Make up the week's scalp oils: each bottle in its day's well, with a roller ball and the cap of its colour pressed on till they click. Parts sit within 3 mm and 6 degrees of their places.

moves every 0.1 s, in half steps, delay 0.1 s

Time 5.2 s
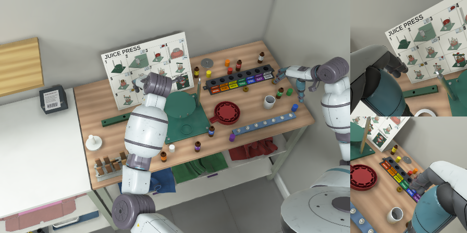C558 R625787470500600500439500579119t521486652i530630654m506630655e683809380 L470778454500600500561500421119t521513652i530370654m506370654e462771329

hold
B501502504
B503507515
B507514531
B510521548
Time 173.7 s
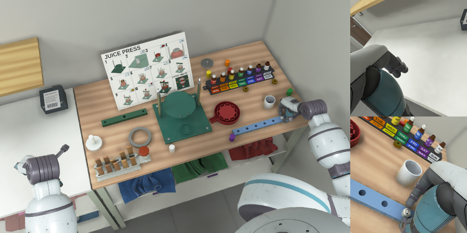C558 R634843469500600500474500597014t521534653i523582655m508555592e665799334 L374778365500600500591500459119t521514652i530370654m506370654e425771252

Rt500504500i500495500
hold
Rt500504500i500495500
Rt500504500i500495500
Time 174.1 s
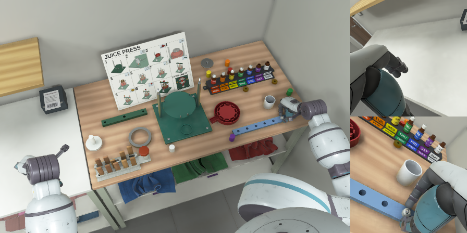C558 R634843469500600500475500597008t521538653i523578655m508555592e665799334 L374778365500600500591500459119t521514652i530370654m506370654e425771252

Ri501495500
Rt500504500i501494500
Rt500501500i500497499
Rt501505499i501493498m500499499
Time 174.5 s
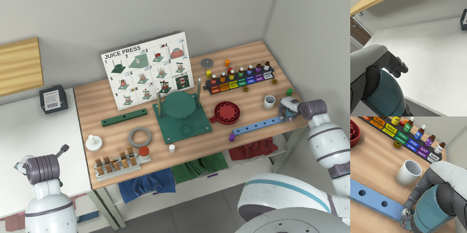C558 R634843469500600500475500597005t521540653i524575656m508555592e665799334 L374778365500600501591500459119t521514652i530370654m506370654e425771252

Rt501510497i502489496m500499496
Rt501512496i502488496
Rt501512496i502487496m500500496
Rt501511497m500500496
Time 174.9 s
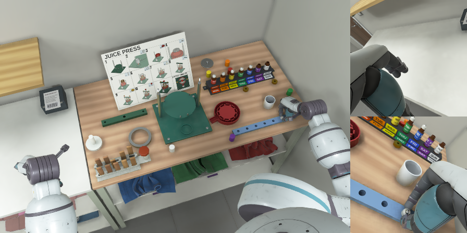C558 R634843469500600500475500597003t521541653i524574655m508554589e665799334 L374778365500600500591500459119t521514652i530370654m506370654e425771252

Rm500500496
Rt502511497m500500496
hold
R500498500m500500496
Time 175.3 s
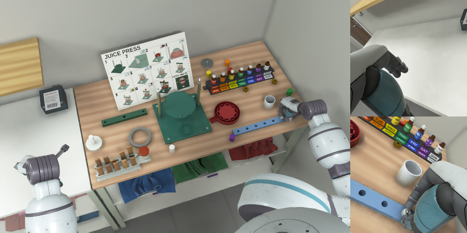C558 R634843469500600500475500597003t521541653i524574655m509554584e665799334 L374778365500600500591500459119t521514652i530370654m506370654e425771252

R500492500
R498478502m500500496
R496462506
R488444522500502500500m500501498
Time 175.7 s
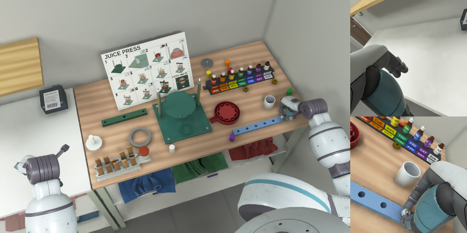C558 R634840469500600500475500597003t521541653i524573655m509554580e665799335 L374778366500600500591500459119t521514652i530370654m506370654e425771252

R476426542500506500500
R464418564500510500500
R458418576500512498500
R460426586500516498500
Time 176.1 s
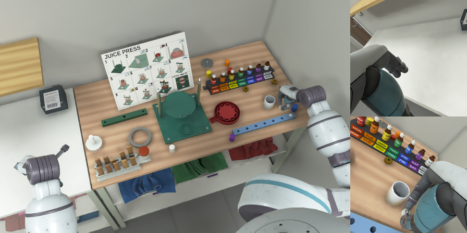C558 R629826478499600500479500598003t521541653i524573655m509555579e666795344 L374778365500600501591500459119t521514652i530370654m506370654e425771252

R464434594500518500500
R470448602500518500500
R476460610500518500500
R478472614502518498500
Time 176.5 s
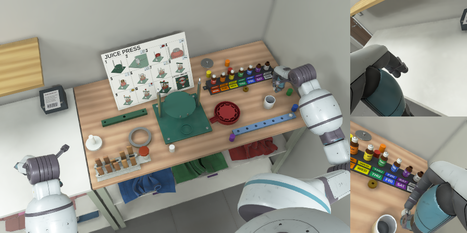C558 R621813500499600499493501600003t521541653i524573655m509555579e660789371 L374778365500600500591500459119t521514652i530370654m506370654e425771252

R478480616502518498500
R476484616502518498500
R474488616502518500500
R474494614502516500500
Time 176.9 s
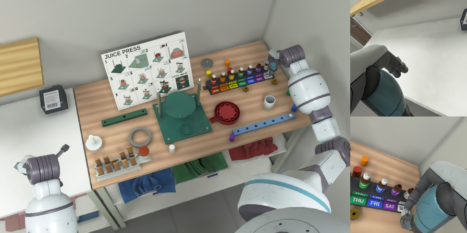C558 R616810524499600499505501600003t521541653i524573655m509555579e650782393 L374778365500600500591500459119t521514652i530370654m506370654e425771252

R476500608502514498500e448452586
R480510590e456456570
R486520566504504498500e468470546
R492526538
